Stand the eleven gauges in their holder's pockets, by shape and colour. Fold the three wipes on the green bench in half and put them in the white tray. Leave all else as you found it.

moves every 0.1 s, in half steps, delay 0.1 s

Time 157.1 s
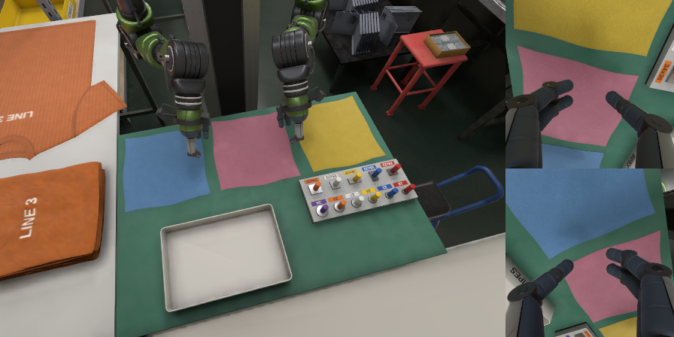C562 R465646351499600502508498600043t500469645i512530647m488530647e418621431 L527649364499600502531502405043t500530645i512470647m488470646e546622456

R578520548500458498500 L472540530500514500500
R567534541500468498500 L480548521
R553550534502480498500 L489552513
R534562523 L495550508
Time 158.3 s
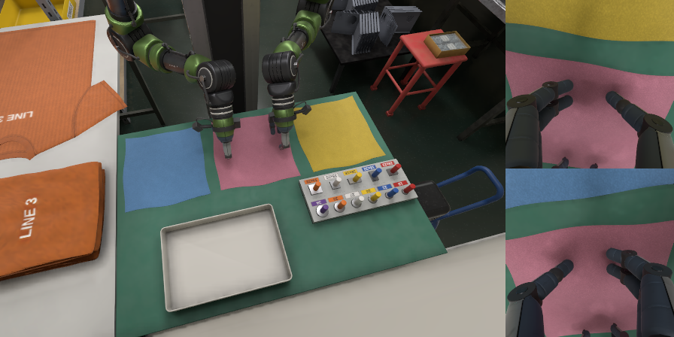C562 R480667361499600502484498599043t500469645i512530647m488530647e410620429 L522667369500600502523502403043t500530645i512470647m488470646e551620464

hold
R500502502
hold
hold
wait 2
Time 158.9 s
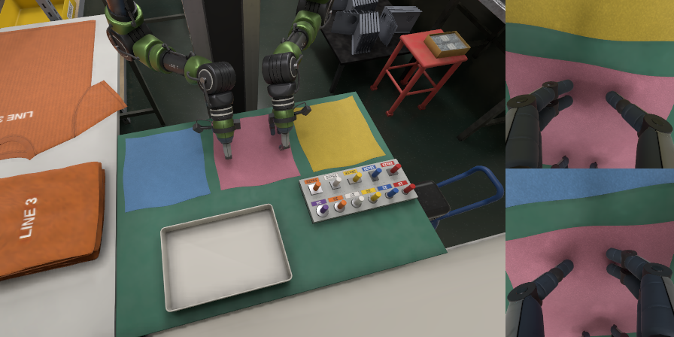C562 R480667361500600502484498599043t500469645i512530647m488530647e410620429 L522667369500600502523502403043t500530645i512470647m488470646e551620464

hold
R498500500
hold
R498500498
R498500500
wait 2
R500500500 L500502502
R500502500 L500504502
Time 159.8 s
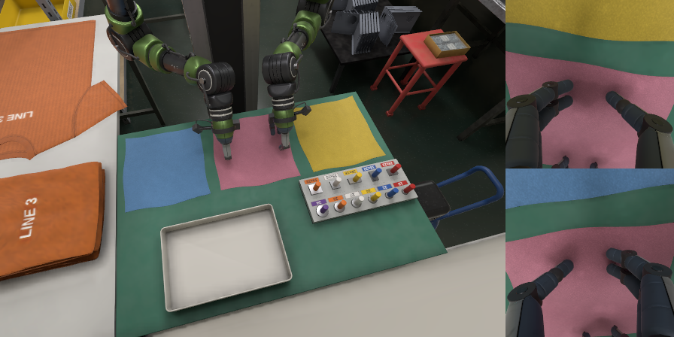C562 R480667361500600502484498599043t500469645i512530647m488530647e410620429 L522667369500600502523502403043t500530645i512470647m488470646e551620464

R500506500 L500506502
R500506502 L500506500
R500508502 L500506500
R500506502 L500508500
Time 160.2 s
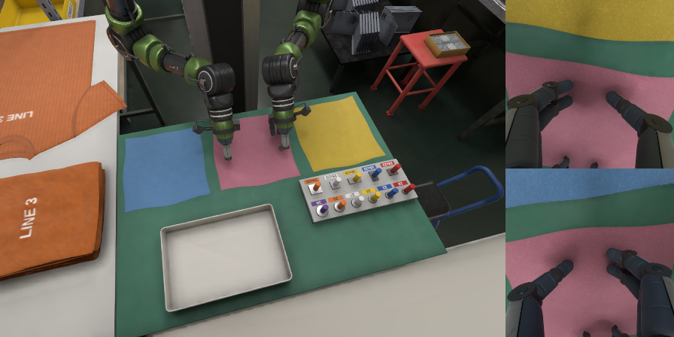C562 R480668361500600502484498599043t500469645i512530647m488530647e410620429 L522668369500600502523502403043t500530645i512470647m488470646e551619464

R500506502 L500508502
R500506502 L500508502
R500506502
Lt500501501
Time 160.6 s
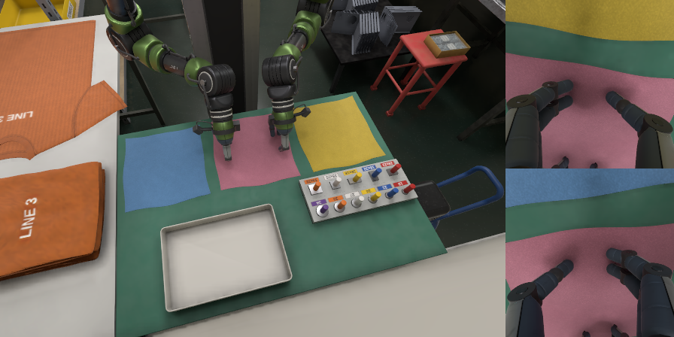C562 R480669361500600502484498599043t500470645i512530647m488530647e409620429 L522669369500600502523502403043t500530645i512470647m488470646e551619464

hold
hold
Rt500504501i500494500m500494500 Lt500496500i500505500m500504500
Lt500495500
Rt500505500 L500506502i500505500m500504500
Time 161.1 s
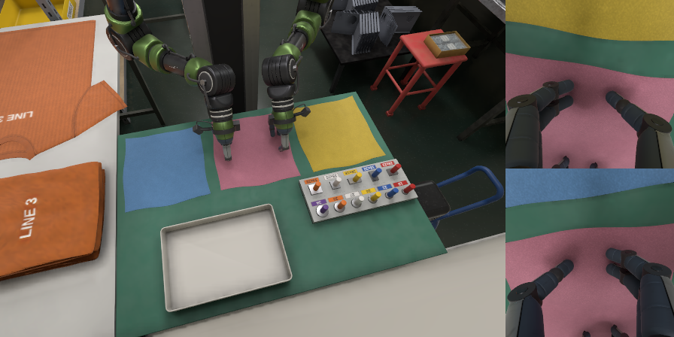C562 R480669361500600501484499599041t500470646i512528647m488528647e409620429 L522669369500600501523501403041t500530645i512472647m488472646e551619465

Rt500501500i500494500m500494500 Lt500501500i500505500m500504500
Ri500494500m500494500 Lt500501500i500505500m500504500
R498504504i500494500m500494500 L500504504i500505500m500504500
Ri500494500m500494500 Li500505500m500504500
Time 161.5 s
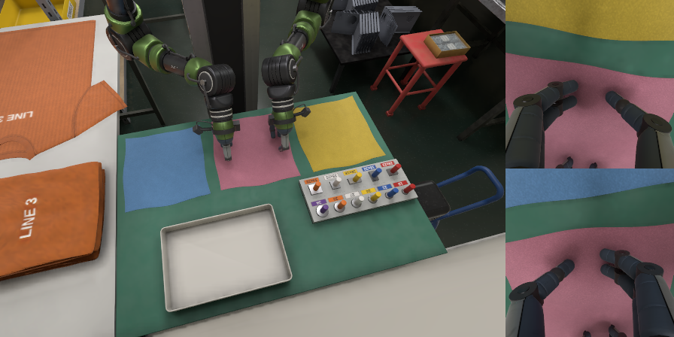C562 R480669360500600501484499599033t500470646i512520647m488520647e409620429 L522669369500600501523501403036t500530645i512477647m488477646e551619465

Ri500494500m500494500 Li500505500m500504501
Ri500494500m500494500 Li500506499m500504500
R500506502i500494500m500494500 L500506500i500506499m500504500
Ri500494500m500494500 Li500506499m500505500
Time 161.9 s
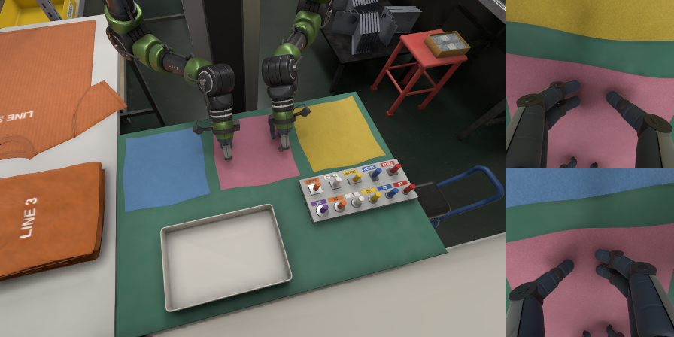C562 R480669360500600501484499599027t500470646i512515647m488514647e409620429 L522669369500600502523502403033t500531645i512480647m488481647e551619465

Ri500493500m500494500 L500504502i500505500m500505500
R500504500i500497499m500494500 Li500504500m500505500
Rm500494500 Li500504500m500505500
Rm500494500 L500506502i500505500m500505500
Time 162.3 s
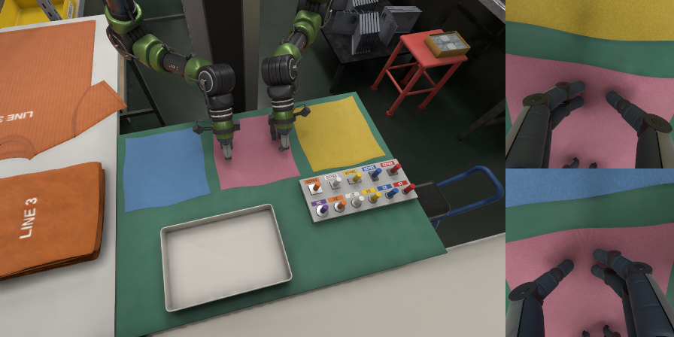C562 R480669361500600502484498599023t500470646i512512648m488507647e409620429 L522669369500600501523501403028t500530645i512486646m488486647e551619465

Rm500493499 Lm500505500
Rt500510497i500492497m500492496 Li500505500m500505500
Rt500519494i500486494m500486492 Li500505500m500506500
Rt500525491i500482492m500483490 L500506500i500506500m500506500
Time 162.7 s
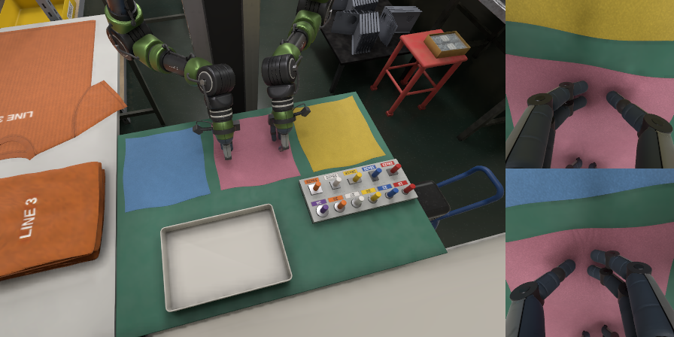C562 R480669361500600502484498599006t500479643i512505644m488499644e410620429 L522669369500600501523501403025t500531646i512490647m488490647e551619465

Ri500486494m500487493 Lt500499500i500506499m500501499
Rt500494505i500506505m500506505 L500500500i500507499m500501499
Rt500495505i500506506m500506505 Lt500498500i500503499m500504499
Ri500506505m500508504 Lt500496499i500505498m500505499
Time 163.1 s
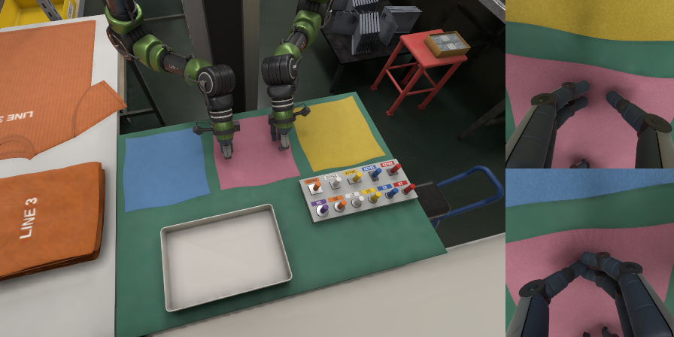C562 R480669361500600502484498599000t500486643i512499644m488496644e410620429 L522669370500600502523502403022t500531646i512493647m488491647e551619465

Rt500501502i500499502m500502502
Rt500502501m500501501 Lt500497499m500503499
Rt500503501 Lt500497499i500502499m500503499
Rt500504500 Lt500489497i500508496m500509496
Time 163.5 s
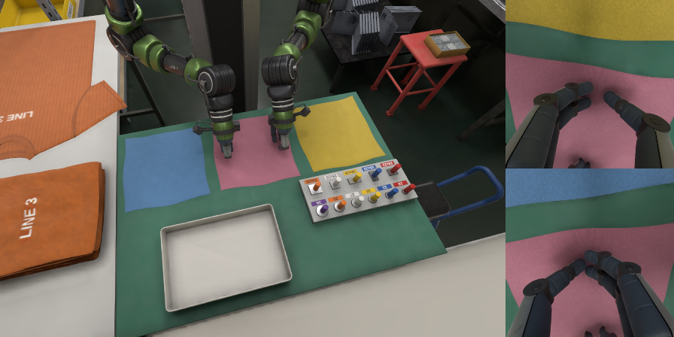C562 R480669360500600502484498599000t500487646i512501647m488500647e410620429 L522669369500600502523502403014t500527644i512496646m488496646e551619464

Rt500505500 Lt500500501i500500501m500501501
Rt500506500 Lt500499502i500501502m500502502
Rt500506500 Lt500500502i500496502m500495502
Rt500505498i500495498m500496498 Lt500497501i500498501
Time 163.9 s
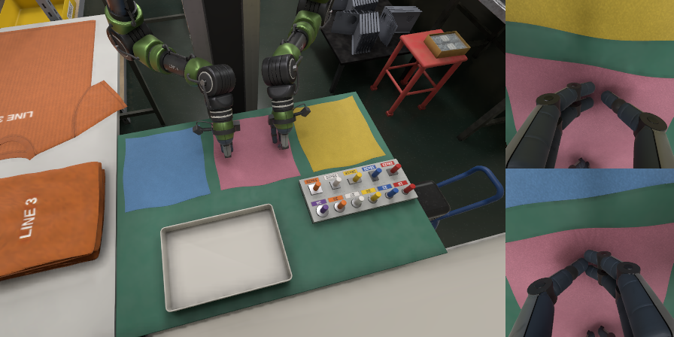C562 R480669360500600502484498599000t500490646i512501647m488500647e410620429 L522669369500600502523502403008t500524645i512498646m488499647e551619465

Rt500514493i500489494m500489495 Lt500495500i500502500m500501500
Rt500522487i500483490m500483490 Lt500495500
Rt500522487i500483490m500483490 Lt500495500
Lt500495500
